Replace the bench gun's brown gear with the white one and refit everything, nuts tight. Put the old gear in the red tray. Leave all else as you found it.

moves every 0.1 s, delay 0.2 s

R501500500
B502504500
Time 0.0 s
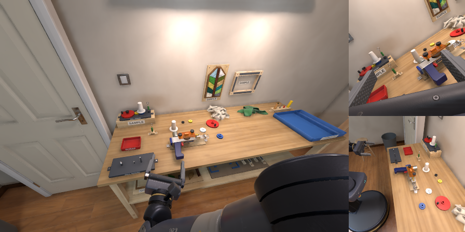C537 R495610323512507599597521487110e532534256

B507514500
B515528500
B521540500
B524547500
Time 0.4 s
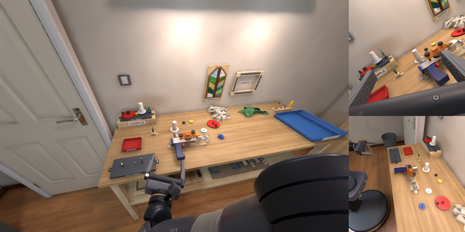C537 R491610325512506599597521487110e528535260

B525549500
B525547500
B522541500
B516531500
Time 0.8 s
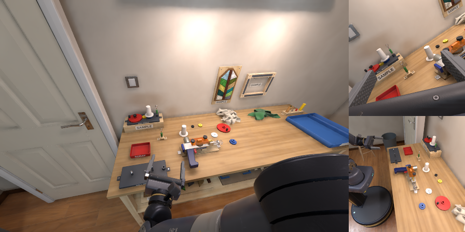C536 R489607323512507599597520487110e527531257

B509518500
hold
hold
hold
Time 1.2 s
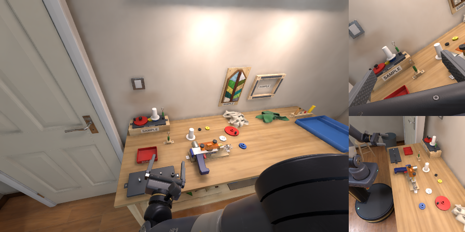C537 R495611321512507599597520487110e533535254

hold
hold
hold
hold
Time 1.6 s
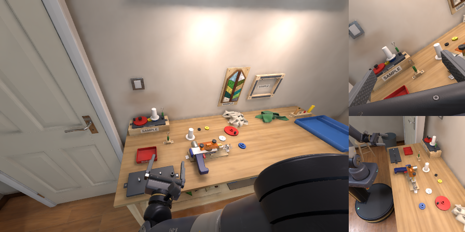C537 R495611321512507599597520487110e532535255

R503500502499500505460
R505500505498501511460
R509501509497502520460
R511502512496504529460
R514502514495506535460
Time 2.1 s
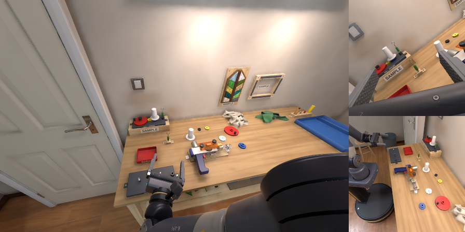C537 R496611323512510599594532486094e536535254

R514502516494507538460
R515502516494508539464
R515502516494510539500
R515502516494512538500
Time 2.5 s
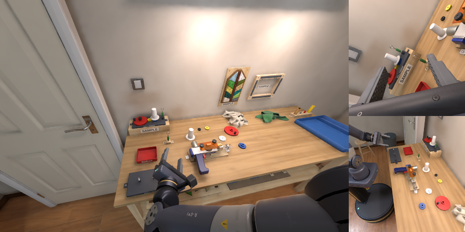C537 R502612329512524596562574474058e548535251

R514501516494513537500
R514501515494515537500
R515502515494516536500
R515502516494517536500
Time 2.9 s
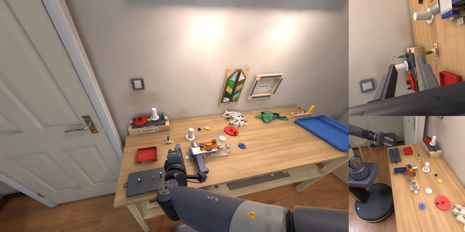C537 R508613336511539591506592460035e554536244

R515502515494519535500
R514502515494520535500
R514502516494521534500
R515502515493522532500
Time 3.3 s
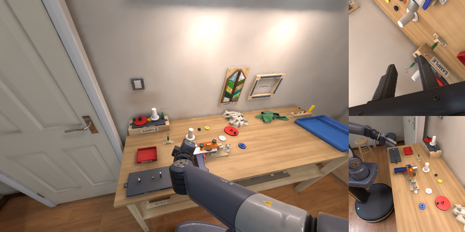C537 R514614343510553584447574460035e553536239

R515502515493524531500
R516501516493525531500
R516502517493525529500
R517502518493527528500
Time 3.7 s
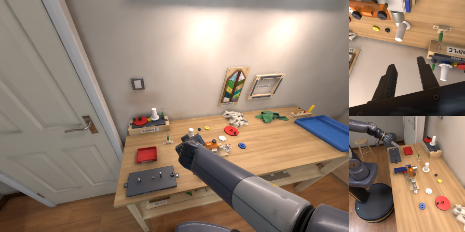C537 R521615350509565575408534482035e548536240

R518503519493529528500
R517504518493529527500
R516504517492530526500
R515504515492531524500
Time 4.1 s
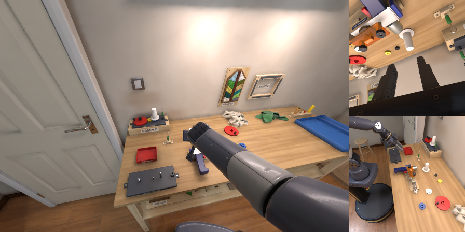C537 R528616358508576564403491522035e543535248

R514505514492532522500
R513506512492533521500
R512506511493533520500
R512507511492534519500
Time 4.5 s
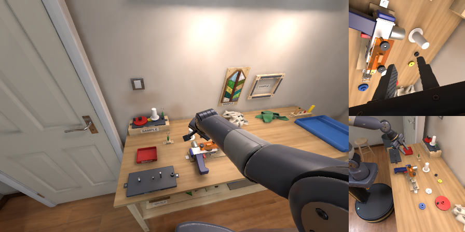C537 R535618364506586551433466566035e541535259

R511508510492535517500
R510508508492536516500
R509508507492536515500
R508509506491537513500
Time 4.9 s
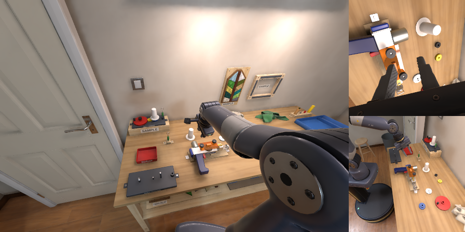C537 R539622369505593537488463592035e541536270

R506510505491537512500
R506510503491538510500
R505511502491538509500
R504511502491538508500
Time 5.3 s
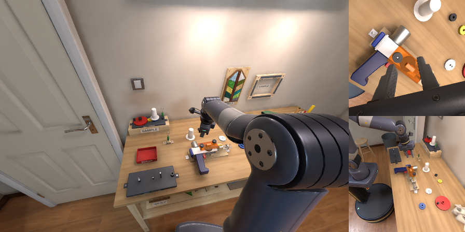C537 R543626372503597523546479586035e542539281

R503511501491538506500
R502511499491537504500
R502511498492532503500
R501509498494522502500
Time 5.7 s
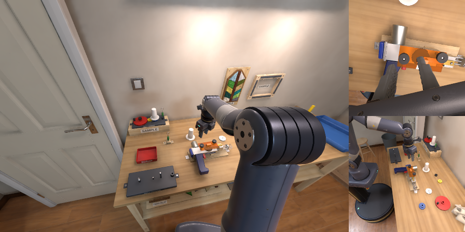C537 R544631372501600509584494553035e542542288

R500507499497512501500
R500503499499505500500
R501501499
hold
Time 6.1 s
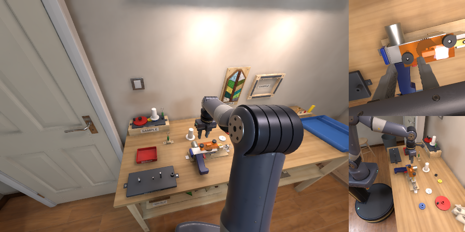C537 R544635372500600500598500521035e542544294

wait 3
R501499498
hold
hold
R500499499
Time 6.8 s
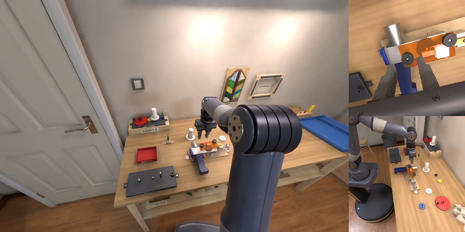C537 R544635372500600500598500520035e542544294

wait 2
R501503498
R501508497
R501516495
R500523494
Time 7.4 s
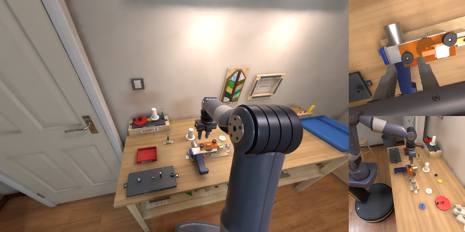C537 R544637371500600500598500520035e542544294

R500525494501500500500
R500524495
R501518496
R501511498
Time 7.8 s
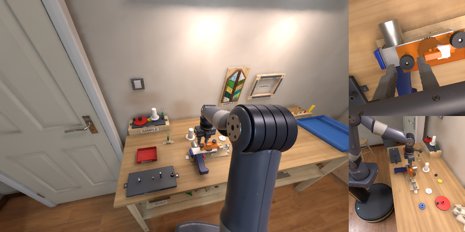C537 R544647369500600500598500520035e542546296

R500504499
R500501499
hold
R501499499500500500465
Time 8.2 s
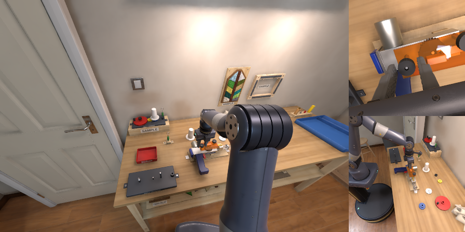C537 R544651369500600500598500520035e542546297

hold
hold
hold
hold
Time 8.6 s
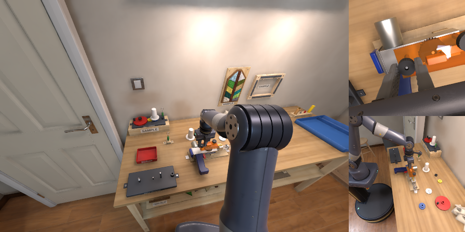C537 R544651369500600500598500520026e542546297

hold
R501499500500475500500
R501499500500450500500
R501499500501441500500
R500499500501440500500
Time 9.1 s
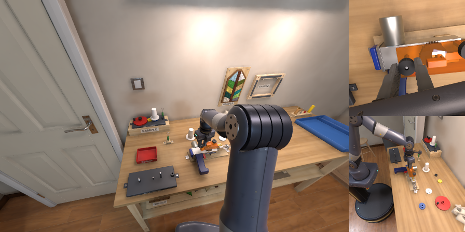C537 R544651369500600500590500544026e543546297

R500499500501441500500
R500499500501441500500
R500499499501440500500
R500499499501441500500
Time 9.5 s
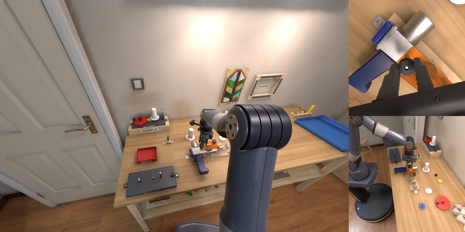C537 R544651369500600499510501599026e542547298

R500499499501442500500
R500499499501441501500
R500499499501440501500
R500499499501441501500
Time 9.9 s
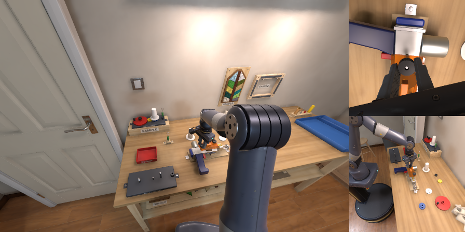C537 R544650369500600499429501570026e542547298

R500499499501441501500
R501499499501441501500
R501499499501441501500
R501499499501441501500
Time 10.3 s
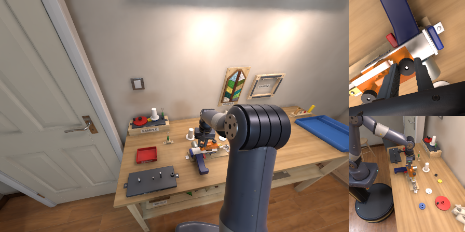C537 R544650369501600499401500488026e542547298

R501499499500441500500
R501499499500440500500
R501499499500441500500
R501499499500442500500
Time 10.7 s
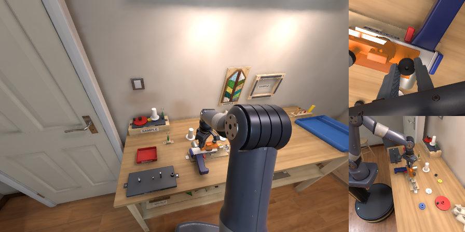C537 R544650369500600500449500414026e542546298

R501499499500441500500
R501499499501441500500
R501499499501441500500
R501499499501441500500
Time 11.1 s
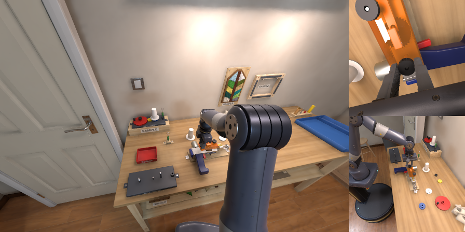C537 R544650369500600500534500406026e542546298

R501499500501440500500
R501499500501445500500
R501499500501466500500
hold
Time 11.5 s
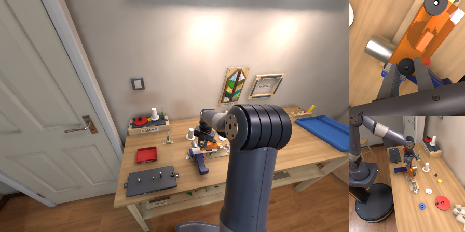C537 R544650369500600499594499466026e542546298

hold
hold
R501499500501525500510
R501499500501550500505
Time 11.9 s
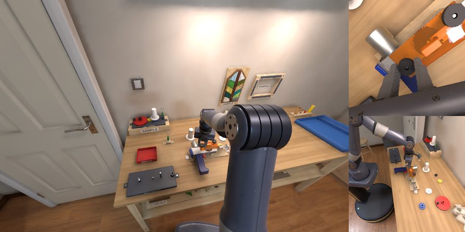C537 R544650369501600499597499476026e542546298

R501499499501558501500
R500499499500560501500
R500499499499560500500
R500500499499559500500
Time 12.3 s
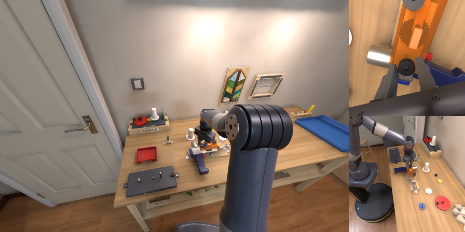C537 R544650369500600500549500413031e542546297

R500500499500558500500
R501499499500559500500
R501499499500559500500
R500499499500559500500
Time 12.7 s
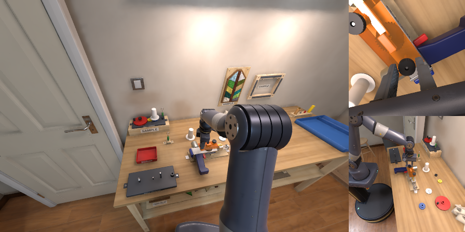C537 R544650369500600500462500407031e542546297

R500500499500559500500
R500500500500559501500
R501500500500559501500
R501499499500560500500
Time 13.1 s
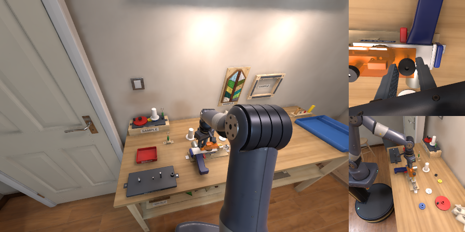C537 R544650369500600500404500472031e542546297

R500499499499559500500
R500499499500558501500
R501500499500560500500
R501499499500559500500
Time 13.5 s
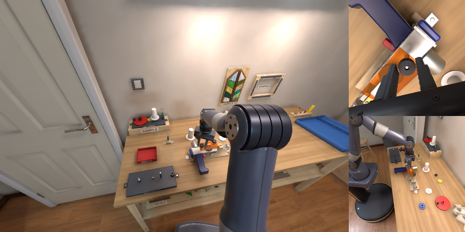C537 R544650369500600500418500558031e543546297

R500499500500558501500
R500499499500559501500
R501500499499560500500
R500500499499558500500
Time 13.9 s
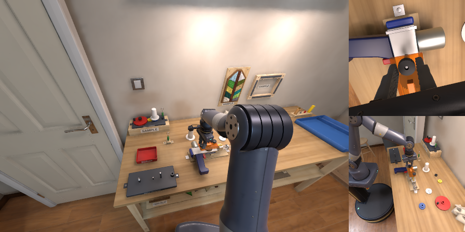C537 R544650369499600500495500600031e543546297

R500499499500559500500
R500499499500559500500
R501499499500560500500
R501500500500555500469
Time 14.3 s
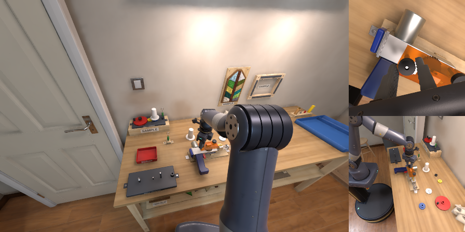C537 R544650369500600500575500566031e542546297

R501500499500534500500
R500499499500512500500
hold
hold
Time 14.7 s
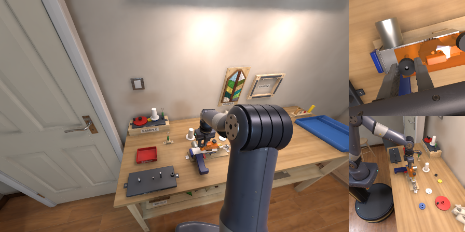C537 R544650369500600500598500519026e542546297

hold
R501499499500474500500
R501499499501449500500
R501499499501442500500
R501499499501442500500
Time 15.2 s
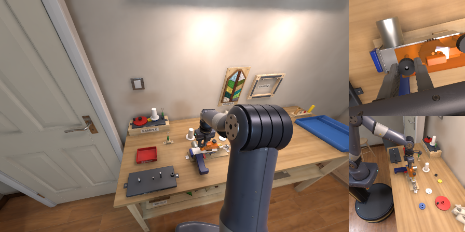C537 R544650369500600500589500545026e542546297

R501499499501441499500
R501499499501441499500
R501499499501440500500
R501499499501440500500
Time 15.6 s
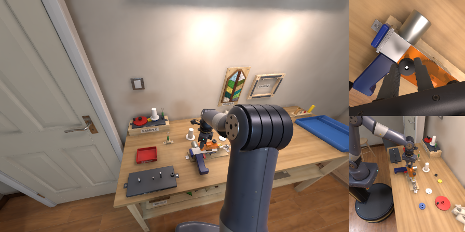C537 R544650369500600500522500597026e543546297

R501499499501441500500
R501499499501441500500
R501499499501441500500
R501499499501440500500
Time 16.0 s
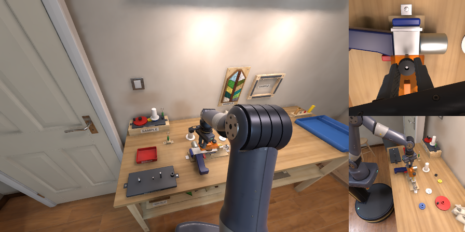C537 R544650369500600499437500578026e543546298

R501499499501441500500
R501499499501441500500
R501499499501441500500
R501499499500441500500
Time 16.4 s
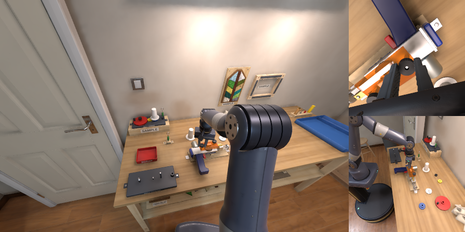C537 R544650369500600499400500498026e542546297

R501499499500440500500
R501499499500441500500
R501499499501441500500
R501499499501441500500
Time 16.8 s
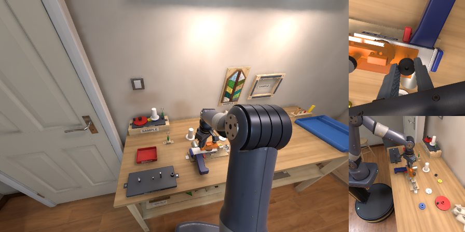C537 R544650369500600499439500421026e542546298

R501499499501441500500
R501499499501442500500
R501499499501441500500
R501499499501441500500
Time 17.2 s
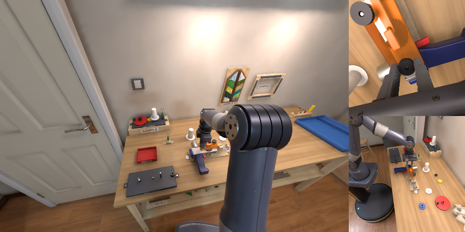C537 R544650369500600499524499403026e542546297

R501499499501440500500
R501499499501445500500
R501499499501466500500
R501499499501488501500
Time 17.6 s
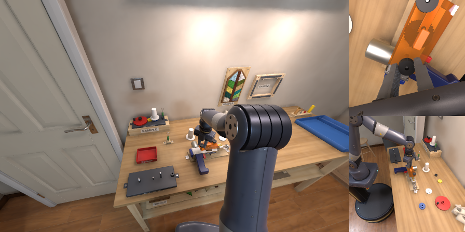C537 R544650369501600499591499458026e542546297

hold
hold
R501499499500526500510
R501499499500551500506
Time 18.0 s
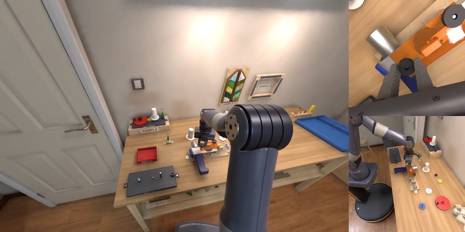C537 R544650369501600500597499477026e542546297

R500499499500558501500
R500500500500558501500
R500500500500559500500
R500500499500559500500
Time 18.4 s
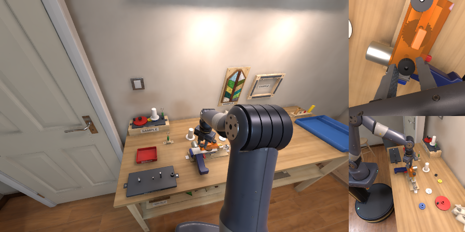C537 R544650369500600500559500419032e542546297

R500499499500559500500
R501499499500559501500
R501499499500559501500
R501499499499559500500
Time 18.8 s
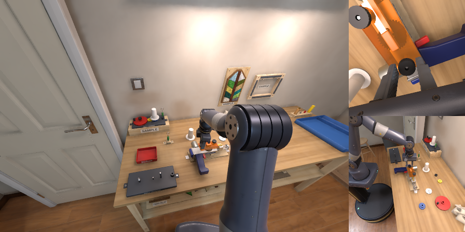C537 R544650369501600500473500404032e542546297

R500500499499559500500
R500500499500558500500
R500499499500559500500
R500499500500559500500
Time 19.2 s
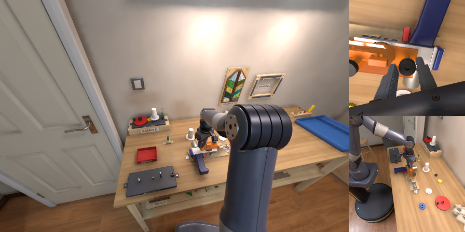C537 R544650369500600499408500461032e542546297

R500500500500559501500
R501500499500559501500
R501499499500560500500
R500499499500559500500
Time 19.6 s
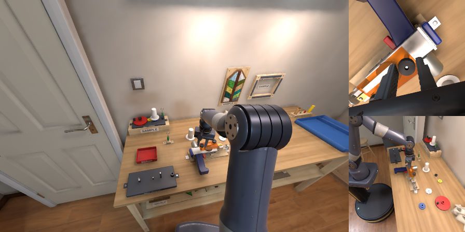C537 R544650369500600500407500537032e542546297

R500500499500559500500
R501500499499559500500
R501500499500559501500
R500499500500559500500
